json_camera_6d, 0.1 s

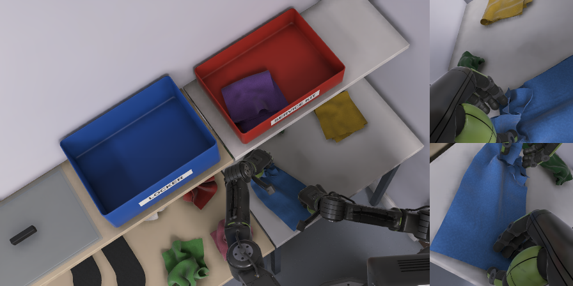R 306 212 1953, 17 46 87, -52 -71 48, 21, tips 15 29 124, 21 65 125, 4 65 125, -12 65 121, -28 67 109. L 156 93 1994, 10 38 92, -54 80 -27, 36, tips 15 -21 124, 21 -72 125, 4 -73 125, -12 -73 121, -28 -75 109. Base. Camera 1932, -10 -37 -92
{"right": {"position": [0.306, 0.212, 1.953], "rotation": [-0.837, 0.535, -0.115, -0.519, -0.708, 0.479], "gripper": 0.021, "thumb": [0.015, 0.029, 0.124], "index": [0.021, 0.065, 0.125], "middle": [0.004, 0.065, 0.125], "ring": [-0.012, 0.065, 0.121], "little": [-0.028, 0.067, 0.109]}, "left": {"position": [0.156, 0.093, 1.994], "rotation": [0.834, 0.474, -0.282, -0.543, 0.795, -0.270], "gripper": 0.036, "thumb": [0.015, -0.021, 0.124], "index": [0.021, -0.072, 0.125], "middle": [0.004, -0.073, 0.125], "ring": [-0.012, -0.073, 0.121], "little": [-0.028, -0.075, 0.109]}, "base": [0.000, 0.000, 0.000]}

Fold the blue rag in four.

{"right": {"position": [0.306, 0.213, 1.954], "rotation": [-0.837, 0.535, -0.115, -0.518, -0.708, 0.480], "gripper": 0.021, "thumb": [0.015, 0.029, 0.124], "index": [0.022, 0.066, 0.125], "middle": [0.004, 0.065, 0.125], "ring": [-0.012, 0.065, 0.122], "little": [-0.028, 0.067, 0.109]}, "left": {"position": [0.152, 0.087, 1.989], "rotation": [0.843, 0.458, -0.282, -0.528, 0.806, -0.269], "gripper": 0.037, "thumb": [0.015, -0.021, 0.124], "index": [0.021, -0.072, 0.125], "middle": [0.004, -0.073, 0.125], "ring": [-0.012, -0.073, 0.121], "little": [-0.027, -0.075, 0.109]}, "base": [0.000, 0.000, 0.000]}
